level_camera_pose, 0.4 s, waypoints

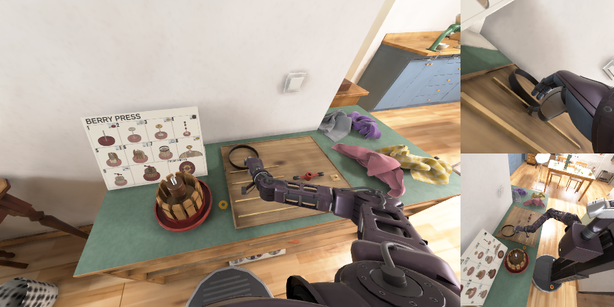R 79 557 427, -11 86 50, -18 -51 84, 21, tips 12 23 104, 20 57 106, 5 57 106, -9 34 55, -18 33 50. Base. Camera 1385, 0 73 68, 100 0 0
R520639357489586550482449584021t500500500i500500500m500500500r500500500l500500500 B500500500

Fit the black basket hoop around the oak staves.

R520640357489586550482449584015t501497501i500490500m501492500r500500499 B500499500
